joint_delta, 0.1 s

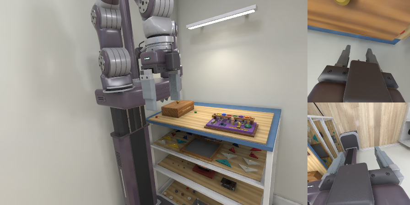R joints 12 -5 28 118 0 39 -12, 330 -243 316, 0 0 -100, 0 -100 0, 94. L joints 124 12 73 80 -95 22 -33, -209 443 119, -46 2 -89, -3 -100 0, 50. Torso joints 874. Base. Camera 566 -544 405, -66 72 -23, 75 65 -11

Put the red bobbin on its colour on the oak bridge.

R517506501495506499479500 L507478516506485497509500 B504470500
